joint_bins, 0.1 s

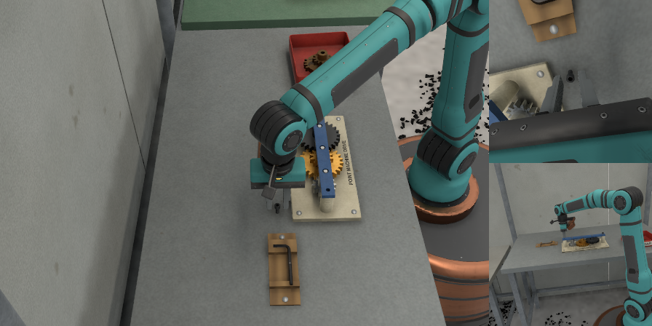R joints -44 6 100 0 73 127, 529 450 37, 0 0 -100, 99 13 0, 25. Camera 469 1198 971, 11 -67 -73, -99 -13 -4

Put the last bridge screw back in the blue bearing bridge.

128 128 128 128 128 128 58
